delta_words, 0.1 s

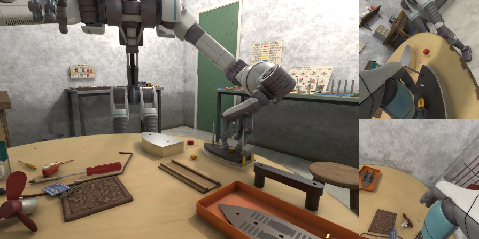R -310 -131 563, 0 100 0, 25 0 -97, 119, tips 21 -14 152, 30 130 154, 6 130 155. L 182 237 683, -16 94 -29, 88 1 -48, 9, tips 21 -38 153, 23 -78 155, 9 -56 79. Base. Camera 291, 0 21 98, 100 0 0

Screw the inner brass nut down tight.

R right 0i500500500m500500500 L left 1 down 1 ccw 1 open 1t500501500i500499500m500500500 B500500500
